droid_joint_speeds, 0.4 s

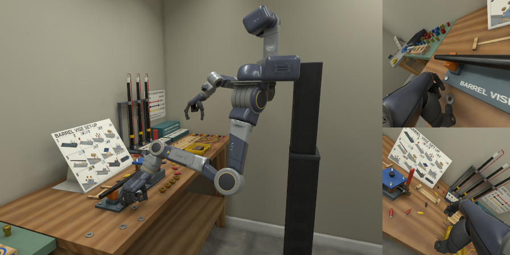R joints 59 96 -77 123 68 -82 65, 442 -184 275, 0 -1 -100, 100 0 0, 69, tips 15 5 125, 24 89 126, 6 89 126, -10 40 66, -21 39 59. L joints 62 25 -66 91 -9 -82 60, 489 369 15, 0 0 -100, -58 -82 0, 22, tips 17 -21 106, 17 -73 108, 6 -43 74, -10 -40 66, -21 -39 60. Torso joints 651. Base. Camera -58 1120 501, 37 -91 -20, -93 -37 -2

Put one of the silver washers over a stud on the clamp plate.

[0.00, 0.00, 0.00, 0.00, 0.00, 0.00, 0.00, 0.28, 0.000, 0.000, 0.000, 0.000, 0.000, 0.000, 0.000, 0.000, 0.000, 0.000, 0.000, 0.000, 0.000, 0.000, 0.000, 0.01, -0.04, -0.01, -0.05, -0.03, 0.07, 0.01, 0.76, 0.000, 0.000, 0.000, 0.000, 0.000, 0.000, 0.000, 0.000, 0.000, 0.000, 0.000, 0.000, 0.000, 0.000, 0.000, 0.000, 0.000, 0.000, 0.000]
